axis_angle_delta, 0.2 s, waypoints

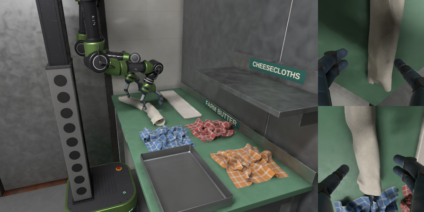R 373 -128 885, 22 1 -97, 97 1 22, 81, tips 0 -50 145, 12 49 147, -12 49 147. L 313 128 889, 19 9 -98, -89 -40 -21, 86, tips 0 52 145, 12 -51 146, -12 -51 147. Base. Camera 36 -1312 1393, 28 88 -39, 95 -31 -1

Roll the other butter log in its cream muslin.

right position: 0.0 0.0 0.0; gripper: 8.2; thumb: 0.0 0.0 0.0; middle: 0.0 0.0 0.0
left position: -0.2 -0.1 -0.7; rotation: -0.64 0.77 0.00 1.6; gripper: 8.5; thumb: 0.0 0.0 0.0; index: 0.0 0.0 0.0; middle: 0.0 -0.1 0.0
base: 0.0 0.0 0.0
